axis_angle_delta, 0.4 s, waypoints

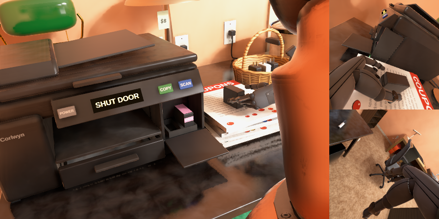R 454 91 331, 0 0 -100, 100 0 0, 81, tips 13 -10 103, 18 89 104, 3 90 105, -11 90 102. L 302 642 107, -19 94 -27, 94 26 24, 43, tips 12 -2 105, 12 -77 105, 5 -37 59, -8 -34 53. Camera -138 65 424, 31 84 -45, 92 -38 -8

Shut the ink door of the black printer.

right position: 0.0 0.0 0.0
left position: -0.1 -0.8 0.4; gripper: 4.4; thumb: 0.0 0.1 0.0; index: 0.0 0.0 0.0; middle: 0.0 0.0 0.2; ring: 0.0 0.0 0.2
